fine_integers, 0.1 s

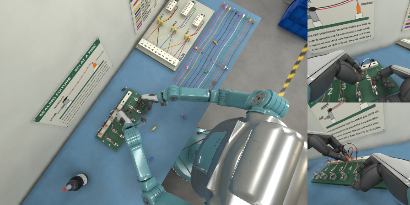R 526 -27 42, 9 85 -52, 99 -15 -7, 19, tips 15 24 124, 15 71 126, 6 44 74. L 567 12 97, 2 -51 -86, -100 -2 -1, 0, tips 15 -37 124, 16 -55 125, 6 -44 63. Base. Camera 369 88 1139, 10 -17 -98, -87 -49 0
52612,-2687,4202,-17517,-14453,-9069,1854,1482,2368,12401,1461,7089,12602,648,4354,7381,56739,1162,9697,19396,-19074,5474,0,1502,-3748,12408,1648,-5477,12501,627,-4431,6309,0,0,0

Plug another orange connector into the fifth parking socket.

52560,-3763,4709,-17511,-14450,-9058,1871,1498,2343,12403,1409,7061,12579,642,4369,7356,60526,525,9279,19385,-19078,5489,0,1704,-5181,11913,1876,-4108,11940,621,-4427,6340,-1,-3,-1
